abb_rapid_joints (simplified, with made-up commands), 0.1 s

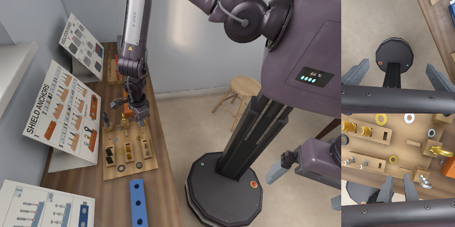R joints 10 112 -76 115 -24 -1 -51, 175 -518 112, 0 0 -100, -55 -84 0, 20. L joints 153 -1 -131 115 -27 42 -153, 375 -19 385, 0 0 -100, 0 -100 0, 110. Torso joints 823. Base. Camera 593 -226 730, -63 -22 -75, -39 92 5
T_ROB_R: MoveAbsJ [10.5,112.4,-75.7,114.6,-23.5,-0.7,-50.8], v10, fine, tool0;
T_ROB_R: g_MoveTo 19.6;
T_ROB_L: MoveAbsJ [152.8,-0.9,-131.3,114.9,-26.9,42.5,-153.4], v10, fine, tool0;
T_ROB_L: g_MoveTo 110.0;
Set_torso [822.6];
Set_base [0.0,0.0,0.0];

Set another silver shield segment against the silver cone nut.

T_ROB_R: MoveAbsJ [12.6,107.6,-70.9,115.7,-30.7,-5.0,-38.3], v300, fine, tool0;
